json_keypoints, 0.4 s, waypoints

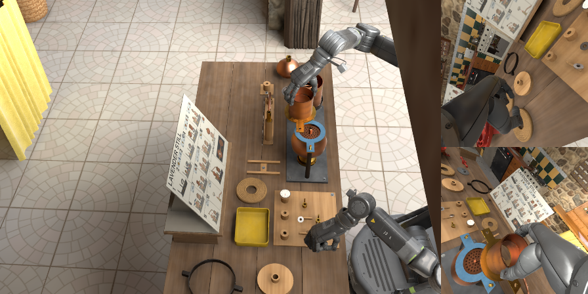R 495 -252 323, 4 1 -100, 94 33 4, 79, tips 16 -1 125, 23 93 126, 6 93 125, -10 43 56, -22 42 51. L 520 270 144, 6 34 -94, -98 19 0, 10, tips 17 -30 106, 18 -65 108, 6 -43 74, -10 -40 66, -22 -39 60. Base. Camera 830 1100 1636, -1 -66 -75, -99 8 -5
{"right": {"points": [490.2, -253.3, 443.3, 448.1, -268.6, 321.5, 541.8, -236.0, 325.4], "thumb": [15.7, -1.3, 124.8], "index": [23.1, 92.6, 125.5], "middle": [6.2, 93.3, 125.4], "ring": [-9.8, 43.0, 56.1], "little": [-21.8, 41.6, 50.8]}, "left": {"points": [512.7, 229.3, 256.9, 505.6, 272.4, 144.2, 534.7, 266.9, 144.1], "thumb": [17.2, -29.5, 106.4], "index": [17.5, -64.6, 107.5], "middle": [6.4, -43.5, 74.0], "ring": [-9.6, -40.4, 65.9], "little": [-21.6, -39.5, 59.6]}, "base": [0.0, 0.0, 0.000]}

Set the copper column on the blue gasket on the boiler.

{"right": {"points": [458.9, -217.0, 410.0, 423.2, -229.4, 288.4, 502.9, -200.8, 291.6], "thumb": [15.7, 34.7, 122.8], "index": [21.3, 71.4, 125.5], "middle": [6.3, 73.9, 123.2], "ring": [-9.9, 43.2, 56.1], "little": [-21.4, 41.7, 50.7]}, "left": {"points": [512.8, 229.5, 256.8, 505.7, 272.6, 144.0, 534.9, 267.1, 144.0], "thumb": [17.2, -28.9, 106.5], "index": [17.2, -64.4, 108.3], "middle": [6.4, -43.6, 74.2], "ring": [-9.6, -40.5, 65.9], "little": [-21.5, -39.5, 59.6]}}
